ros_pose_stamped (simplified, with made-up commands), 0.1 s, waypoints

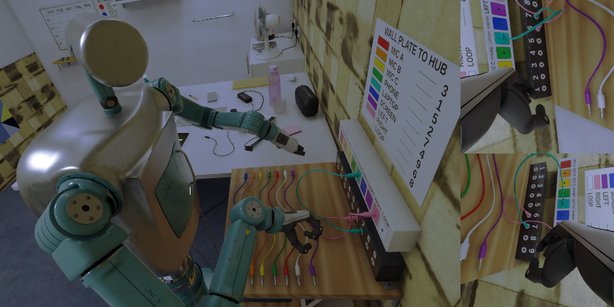R 490 -87 132, 53 -40 -74, 65 75 6, 7, tips 17 31 106, 18 63 108, 6 43 74. L 479 317 138, 33 57 -76, -81 58 8, 7, tips 17 -31 107, 18 -63 108, 6 -43 74. Base. Camera 395 -504 778, -16 78 -60, 99 8 -15
right_pose: {position: {x: 0.4900, y: -0.0870, z: 0.1321}, orientation: {x: 0.338, y: 0.871, z: -0.096, w: 0.344}}
right_gripper: {position: 0.0071}
right_thumb: {thumb_x: 0.0175, thumb_y: 0.0311, thumb_z: 0.1064}
right_index: {index_x: 0.0177, index_y: 0.0634, index_z: 0.1076}
right_middle: {middle_x: 0.0064, middle_y: 0.0430, middle_z: 0.0743}
left_pose: {position: {x: 0.4794, y: 0.3167, z: 0.1380}, orientation: {x: -0.419, y: 0.838, z: 0.192, w: 0.291}}
left_gripper: {position: 0.0073}
left_thumb: {thumb_x: 0.0175, thumb_y: -0.0308, thumb_z: 0.1066}
left_index: {index_x: 0.0177, index_y: -0.0630, index_z: 0.1081}
left_middle: {middle_x: 0.0063, middle_y: -0.0432, middle_z: 0.0744}
base: {forward: 0.0000, left: 0.0000, turn_left: 0.000}

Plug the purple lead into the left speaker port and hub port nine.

right_pose: {position: {x: 0.4898, y: -0.0910, z: 0.1027}, orientation: {x: 0.501, y: 0.787, z: -0.224, w: 0.283}}
right_gripper: {position: 0.0074}
right_thumb: {thumb_x: 0.0176, thumb_y: 0.0304, thumb_z: 0.1061}
right_index: {index_x: 0.0175, index_y: 0.0633, index_z: 0.1073}
right_middle: {middle_x: 0.0063, middle_y: 0.0431, middle_z: 0.0745}
left_pose: {position: {x: 0.4767, y: 0.3280, z: 0.1027}, orientation: {x: -0.556, y: 0.749, z: 0.270, w: 0.239}}
left_thumb: {thumb_x: 0.0174, thumb_y: -0.0308, thumb_z: 0.1058}
left_index: {index_x: 0.0176, index_y: -0.0626, index_z: 0.1081}
left_middle: {middle_x: 0.0063, middle_y: -0.0433, middle_z: 0.0747}
base: {forward: 0.0005, left: 0.0001, turn_left: 0.001}
